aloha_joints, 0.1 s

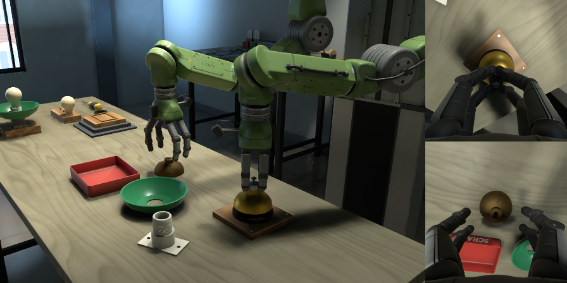R joints 26 -16 53 70 128 138 12, 431 -367 68, 0 0 -100, 0 100 0, 89, tips 19 -53 147, 18 52 147, -18 53 147, -18 -52 147. L joints -30 -8 72 36 137 123 -153, 471 -29 86, 0 0 -100, -77 -64 0, 0, tips 19 5 146, 18 -6 146, -18 -5 146, -18 7 146. Torso joints 767. Base. Camera 1129 482 480, -68 -65 -33, -69 72 0
[-0.528, -0.138, 1.249, 0.622, 2.391, 2.152, -2.673, 0.00, 0.019, 0.005, 0.146, 0.018, -0.006, 0.146, -0.018, -0.005, 0.146, -0.018, 0.007, 0.146, 0.451, -0.273, 0.933, 1.225, 2.226, 2.409, 0.204, 0.71, 0.019, -0.053, 0.147, 0.018, 0.052, 0.147, -0.018, 0.053, 0.147, -0.018, -0.052, 0.147, 0.767, 0.000, 0.000, 0.000]

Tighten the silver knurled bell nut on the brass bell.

[-0.528, -0.133, 1.243, 0.627, 2.387, 2.158, -2.632, 0.00, 0.018, 0.012, 0.146, 0.018, -0.011, 0.146, -0.018, -0.011, 0.146, -0.018, 0.011, 0.146, 0.452, -0.263, 0.877, 1.239, 2.268, 2.350, 0.244, 0.71, 0.019, -0.053, 0.147, 0.018, 0.053, 0.147, -0.018, 0.053, 0.147, -0.018, -0.052, 0.147, 0.767, 0.000, 0.000, 0.000]
